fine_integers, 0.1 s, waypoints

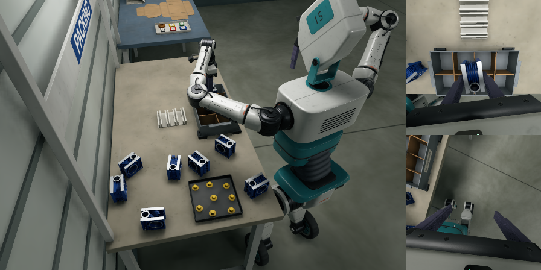R 330 -173 329, 0 0 -100, 0 -100 0, 128. L 536 257 171, -1 0 -100, 99 -12 -1, 55. Base. Camera -564 810 1038, 65 -30 -70, -44 -90 -1
32963,-17317,32921,-31416,-5,-16,12800,53604,25682,17124,-23452,-20826,81,5464,0,0,0

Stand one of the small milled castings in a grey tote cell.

33006,-17299,32876,-31404,-6,-11,12800,55378,20440,16767,-24610,-19497,41,4474,10,-10,-4
